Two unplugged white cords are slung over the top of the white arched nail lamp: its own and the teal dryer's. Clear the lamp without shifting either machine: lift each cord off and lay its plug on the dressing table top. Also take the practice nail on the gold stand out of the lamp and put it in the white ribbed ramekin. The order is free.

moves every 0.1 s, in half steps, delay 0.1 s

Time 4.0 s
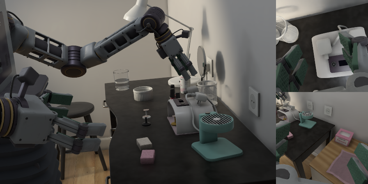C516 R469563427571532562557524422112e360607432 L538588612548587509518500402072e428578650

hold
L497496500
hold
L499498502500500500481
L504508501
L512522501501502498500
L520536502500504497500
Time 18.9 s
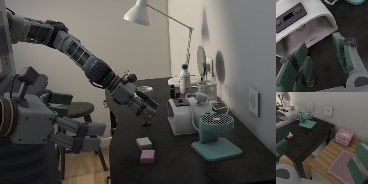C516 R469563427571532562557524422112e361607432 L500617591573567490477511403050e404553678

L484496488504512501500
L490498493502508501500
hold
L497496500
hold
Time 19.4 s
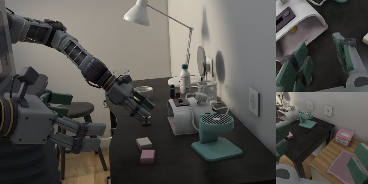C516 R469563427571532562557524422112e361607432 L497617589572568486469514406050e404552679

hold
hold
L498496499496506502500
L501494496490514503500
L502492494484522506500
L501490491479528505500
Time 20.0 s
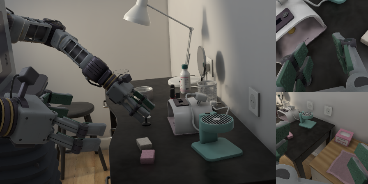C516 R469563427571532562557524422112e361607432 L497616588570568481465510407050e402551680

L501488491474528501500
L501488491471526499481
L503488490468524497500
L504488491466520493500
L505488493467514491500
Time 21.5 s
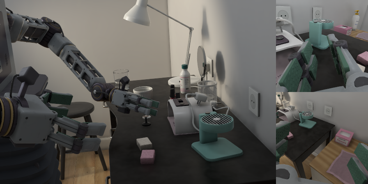C516 R469563427571532562557524422112e361607432 L502612585579508439445463425031e398553680

L509506511495464489500
L509508511502462494500
L509510511506462495500
L508510513511462498500
L508510513513464502500
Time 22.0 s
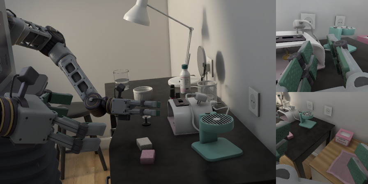C516 R469563427571532562557524422112e361607432 L505615588595501467470466411031e402562676

L508510513517466504500
L508512513518466506500
L508512513520468507500
L507510515523470509500
L507508515523470512500
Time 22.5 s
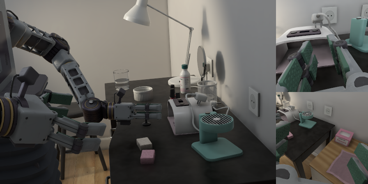C516 R469563427571532562557524422112e361607432 L507619592600508498499481402031e407568671

L505510513522470513500
L503508510519476511500
L503506507516484509500
L501502506508492506500
L499498502503496502500
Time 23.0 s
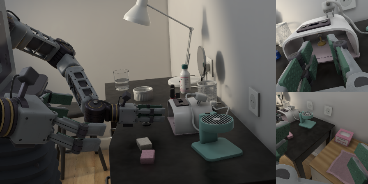C516 R469563427571532562557524422112e361607432 L509622595597516520520500402031e412573666

hold
hold
L510504507498500496500
L524510515500502493500
L538514520501502491500
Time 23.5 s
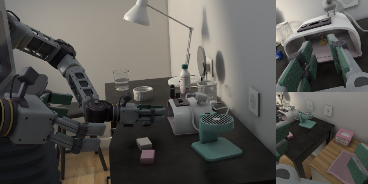C516 R469563427571532562557524422112e361607432 L510622595597515521521500402031e413573665

L545512520501502491500
L550508516500502493500
L551502514500504497500
L552498513500504497500
L551498512e523494489
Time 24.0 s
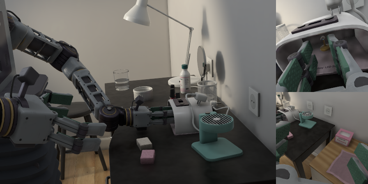C516 R469563427571532562557524422112e361607432 L522625599598509519519500402031e416574663

L540500509500502500500
L528498505500502500500
L512498504500502500500
hold
L498496503
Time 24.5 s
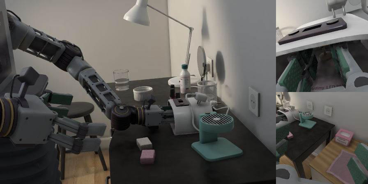C516 R469563427571532562557524422112e361607432 L532625601598508517517499401031e420573661

hold
hold
hold
L509496501501502498495
L519496504
L527494507500502497500
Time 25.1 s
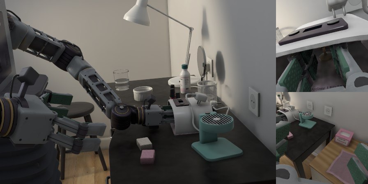C516 R469563427571532562557524422112e361607432 L533625601598508516516500401026e420573660

L528494505500504497500
L525496506
L519496504501502498500
L510496503501502498500
L502496501
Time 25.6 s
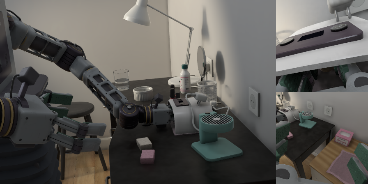C516 R469563427571532562557524422112e361607432 L540625602599506514514500401026e422573659

hold
L496498502500500500483
hold
hold
hold
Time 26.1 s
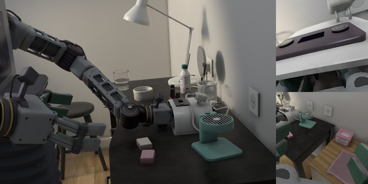C516 R469563427571532562557524422112e361607432 L540625603599506513513500401012e422573659

hold
hold
L497498500500500500496
hold
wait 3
L484496498497498500500
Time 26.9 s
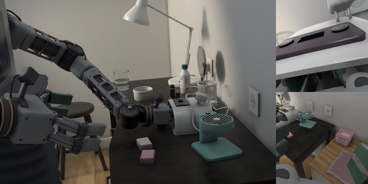C516 R469563427571532562557524422112e361607432 L540625603599506513513500401012e422573659

L469494495
L451494492499496502500
L441494490
L425494488500494500500e480500515
L414494486500494500500e478500514
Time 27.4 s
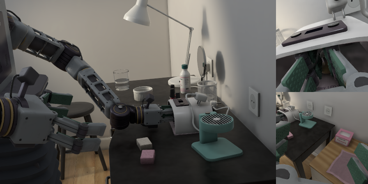C516 R469563427571532562557524422112e361607432 L527624600598507516516499401012e417573663

L404492486500494503500e473500517
L402488489499494504500e467498523
L411468510497494510500e460478535
L427444534495492514500
L446428558496492517500
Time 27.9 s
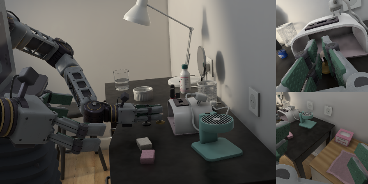C516 R469563427571532562557524422112e361607432 L504618601596515522522499402012e407569671

L460428573496490517500
L476442591497490515500
L484462604495488514500
L491482612495488511500
L493490616496488509500
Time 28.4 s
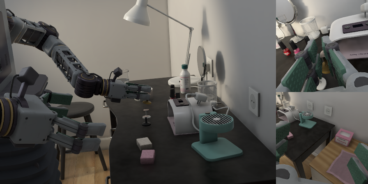C516 R469563427571532562557524422112e361607432 L498607625591529529531499405012e390551683

L495496617497488508500
L495496614496486509500
L496496613496486509500
L494496611496488509500
L495496614496488509500
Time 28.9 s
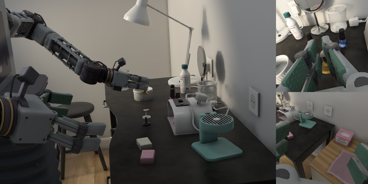C516 R469563428571532562557524422112e361607432 L497607654584538538542498409012e377539686

L495494614496488509500
L495496614496488509500
L495496610496488509500
L494494601496488509500
L496494588497490508500
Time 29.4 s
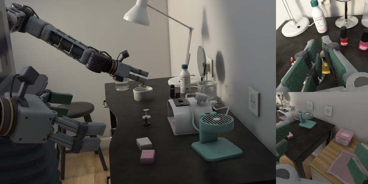C516 R469563428571532562557524422112e361607432 L496607683576546545551499414012e368532687

L495494565498492506500
L495496541
L496496519
hold
L498496499500498500500
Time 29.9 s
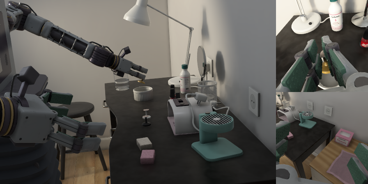C516 R469563428571532562557524422112e361607432 L496606693573549547554499416012e367531687

hold
L500496497500500500500
L500498500
L505510503
L510526507
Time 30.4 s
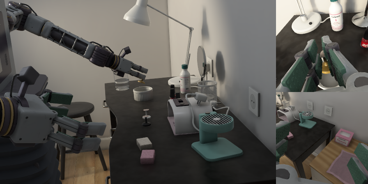C516 R469563428571532562557524422112e361607432 L496607694573549547555499416012e368531687

L513546509502502501500
L512554511
L507550507
L503538502
L498526499
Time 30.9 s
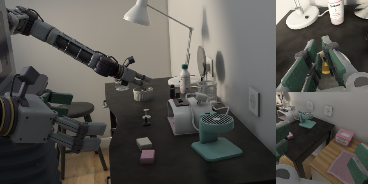C516 R469563428571532562557524422112e361607432 L499619696573549547554500416012e373536687

L497518498
L498506499
L498500499
hold
hold
R511498513499502502500 L498500499499500502510
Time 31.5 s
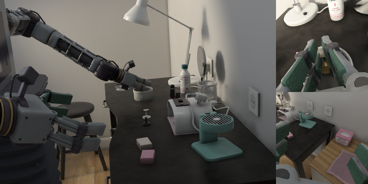C516 R469563428571532562557524422112e361607432 L499622696573549547554500416012e375538686

R526500529497504505500
R546502550494504508500
R558504563491506509500
R569504576490508510500
R571506580490510510500 L498492499
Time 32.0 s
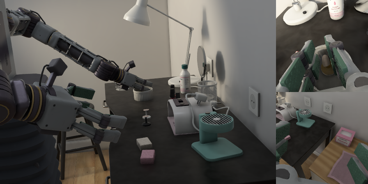C516 R482564441571541557552524418112e365605426 L499623696573550547554500416022e375538686

R570506584492510511500 L497478498
R568506588492510511460 L493460495
R565504588490510510500 L486436492498500503500
R560504587490508510500e592464450 L478422487494500508523
R553504584492508511500e598464459 L471422482490500515500
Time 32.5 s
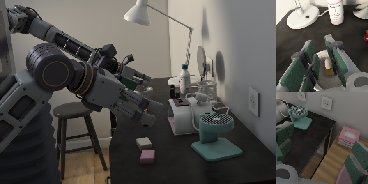C516 R500567464570553547543522412085e383597411 L497612695572553546554500416025e369533687

R545504579493508510500e597466471 L465434477488500521500e459472495
R539504572493506507500e589462475 L466446476487500522500
R533504568494506505500e583448471 L469456478486500520500
R527504561495506507500e577450479 L474462481488500516500
R525504557495504507500e577474506 L478468487491500513500
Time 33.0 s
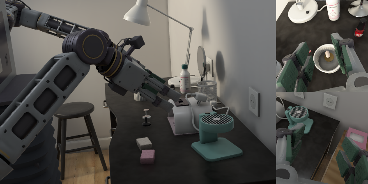C516 R510569483568562539535519408072e405585404 L489599690561568540554500416045e360526686

R527504561495504507500 L482472487493500510500
R526504567497504508500 L487480491494500508500
R525506572497506508500 L490486493497500508500
R527506583494506508500 L493488495
R529508594493506510500 L495492497499500502500
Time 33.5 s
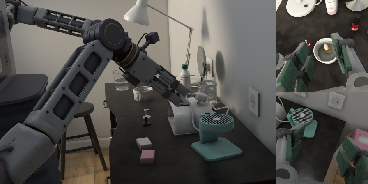C516 R517571501565568533530516406072e427586416 L486594688556574537554500416045e358525685

R526508602493506510500
R524510608493506510500
R521510611493506510500e576500611
R520510610493508510500
R517512610493506510500e567468592
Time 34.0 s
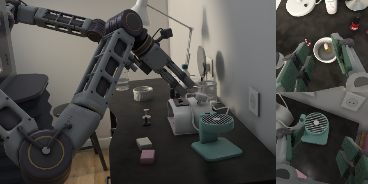C516 R524575529560576523523512403072e448586443 L486595688556575536554500416045e358525685

R517512610493506510500e569438572
R516514608494506508500e568422563
R516516608496506509500e563416567
R515520606495506511500e554416576
R518520606495506511500e539434594 L498496499
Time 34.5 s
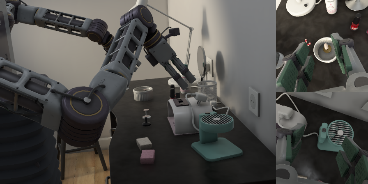C516 R529579556555582515517507402072e462571457 L486594688556575536554500416045e358524685

R518526602496506509500
R520532596496506509500
R520532588496506509500
R519532580496504509500
R515528565497504508500e490464586
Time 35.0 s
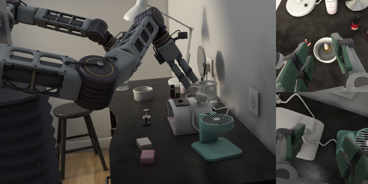C516 R535588583548588505510501400072e467558490 L486594688556575536554500416045e358525685

R512520545e493468561
R507510525502502501500e494478535
R501504506502500501500e496496519
R498498499e497500508
hold
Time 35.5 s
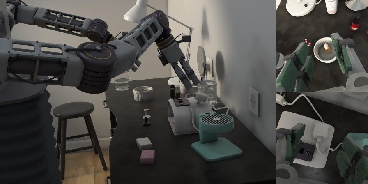C516 R537591590546589503508500400072e466553498 L486594688556575536554500416045e358525685

hold
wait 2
R498494496
R496494495
hold
R497496498
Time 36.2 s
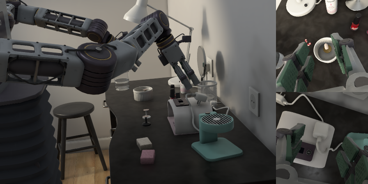C516 R537591590546589504508500400072e466553497 L486594688556575536554500416045e358524685

hold
R498498499500500500481
R504510498500498500500
R510522500500496500500
R519538501500496500500
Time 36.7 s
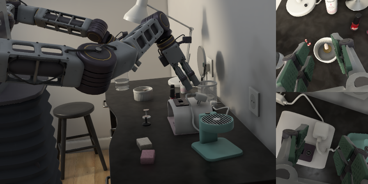C516 R538593590546589504510500400053e466554498 L486594688556575536554500416045e358524685

R524546505500496500500
R523544502500496500500e491500523
R520536502e494490523
R517526500e493490520
R511518498e493496520
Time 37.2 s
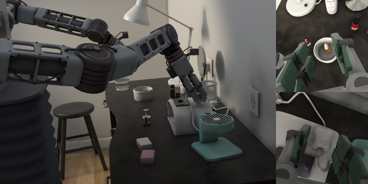C516 R545604591546589505512500401053e464553502 L486594688556575536554500416045e358524685

R504508498
hold
hold
R498496496501500498460
R498498496501500498460
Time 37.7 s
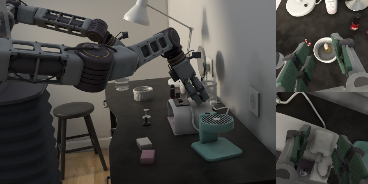C516 R545606591546589506512500401052e464554503 L486594688556575536554500416045e358524685

R497498498500500500460
R498496499500500500460
hold
hold
hold
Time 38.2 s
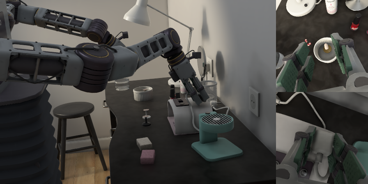C516 R546606591546589506512500401035e464554503 L486594688556575536554500416045e358524685

hold
hold
hold
R497494498
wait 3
R496494495499494502500
R497492493496486502500
R499488492495478504500
R498486489495474504500
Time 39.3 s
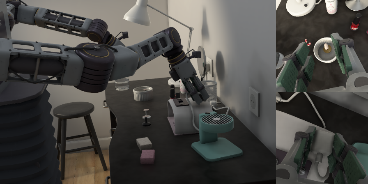C516 R546605591544589508521498402035e465553501 L486594688556575536554500416045e358524685

R494482484493468503500
R491480479493466500500
R487480473494466498500
R482482470496466495500
R473484466499466492500
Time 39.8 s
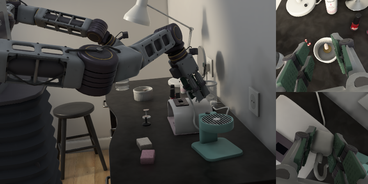C516 R543601586542590515548492413035e468554489 L486594688556575536554500416045e358524685

R467488464500468490500
R461496462499468487500
R452504463498468486500
R446514466498468486500
R443520469497470488500
